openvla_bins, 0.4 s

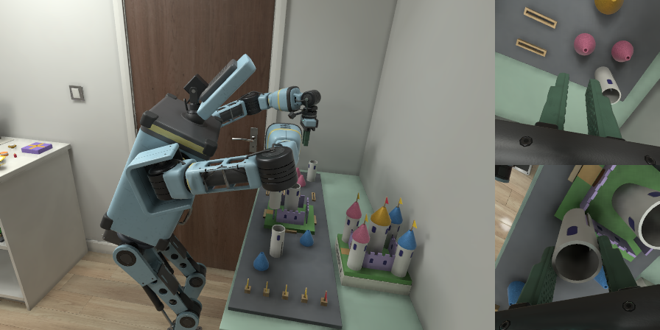R 110 79 1144, -5 92 40, 80 -20 56, 42. L 273 -106 1429, -5 92 40, -3 -40 92, 19. Base. Camera 1570, 5 -92 -40

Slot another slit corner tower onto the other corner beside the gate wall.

128 135 131 128 128 129 89 128 128 128 128 128 128 45 128 128 128
